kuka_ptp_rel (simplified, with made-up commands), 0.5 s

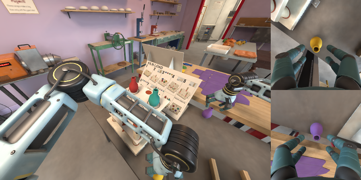R joints 106 62 -114 73 -86 74 121, 565 -457 115, 18 -7 -98, 35 94 0, 57, tips 18 -37 131, 19 36 131, -19 36 131, -19 -36 131. L joints 108 -3 -97 117 -77 75 27, 222 -81 116, 0 1 -100, -1 -100 -1, 55, tips 18 35 131, 19 -36 131, -19 -36 131, -19 36 131. Torso joints 622. Base. Camera 139 5 554, 77 7 -63, 9 -100 0

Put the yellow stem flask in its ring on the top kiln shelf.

R: GRIP(57.1)
L: PTP_REL {A1 -3.90, A2 -2.56, A3 -7.60, A4 -0.73, A5 -6.78, A6 -5.36, A7 1.78}
L: GRIP(55.4)
